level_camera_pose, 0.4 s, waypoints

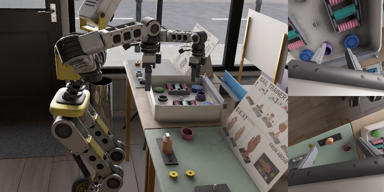R 31 476 1172, 0 100 0, 0 0 100, 110. L 285 614 1592, 1 100 0, 46 -1 89, 55. Base. Camera 740, 2 42 91, 100 -4 0
R508619543500600500500500600110 L571654648501600500546499589055 B500500500

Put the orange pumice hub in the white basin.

L552655680500600499541500591054
